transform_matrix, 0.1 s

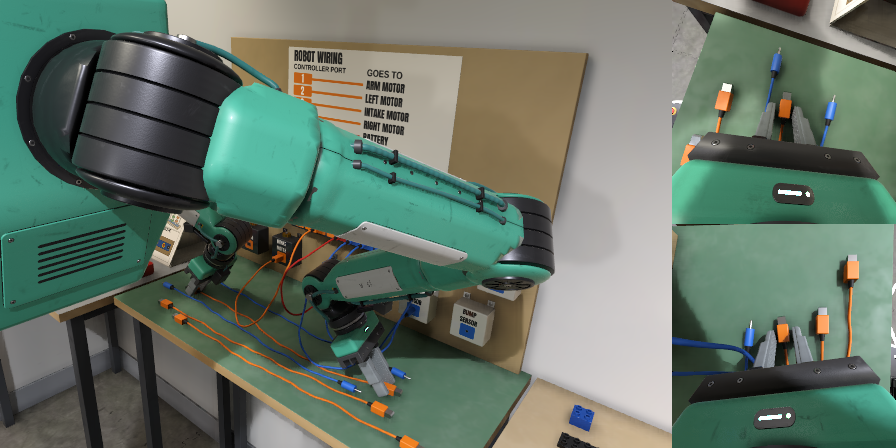R 494 -232 816, 13 -56 -82, -97 -23 0, 25. L 491 307 816, -6 58 -81, 99 11 0, 26. Base. Camera -146 -589 1385, 75 57 -35, 62 -79 5
right matrix: 0.189 -0.973 0.135 0.494 -0.794 -0.232 -0.562 -0.232 0.578 -0.001 -0.816 0.816; gripper: 0.025
left matrix: -0.089 0.994 -0.063 0.491 0.808 0.109 0.578 0.307 0.582 0.001 -0.813 0.816; gripper: 0.026
base: 0.000 0.000 0.000

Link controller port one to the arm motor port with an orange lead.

right matrix: 0.187 -0.973 0.138 0.495 -0.798 -0.232 -0.556 -0.232 0.573 -0.006 -0.819 0.814; gripper: 0.000
left matrix: -0.093 0.994 -0.057 0.490 0.811 0.109 0.574 0.307 0.577 0.007 -0.817 0.813; gripper: 0.000
